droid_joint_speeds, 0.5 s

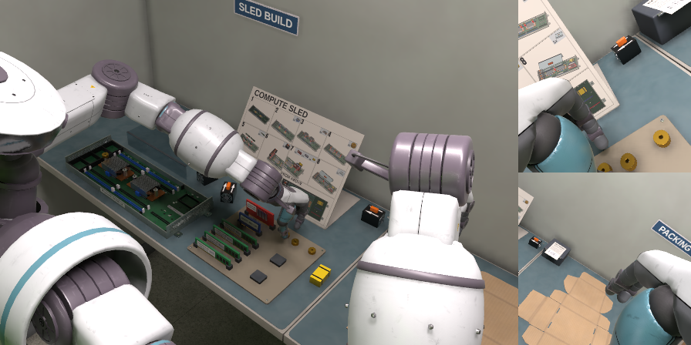R joints 2 81 62 119 90 -103 21, 430 -546 531, 0 0 -100, 100 0 0, 119, tips 21 -14 152, 30 130 154, 6 130 155. L joints 102 20 -110 95 45 -65 92, 744 -64 50, -1 0 -100, -100 0 1, 19, tips 21 -30 154, 23 -85 155, 9 -55 93. Torso joints 528. Base. Camera -206 -756 1133, 60 52 -60, 67 -75 2

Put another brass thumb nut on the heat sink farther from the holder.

[0.00, 0.00, 0.00, 0.00, 0.00, 0.00, 0.00, 0.00, 0.000, 0.000, 0.000, 0.000, 0.000, 0.000, 0.000, 0.000, 0.000, -0.01, -0.01, 0.00, 0.00, -0.02, 0.00, 0.01, 0.84, 0.000, 0.000, 0.000, 0.000, 0.000, 0.000, 0.000, 0.000, 0.000, 0.000, 0.000, 0.000, 0.000]
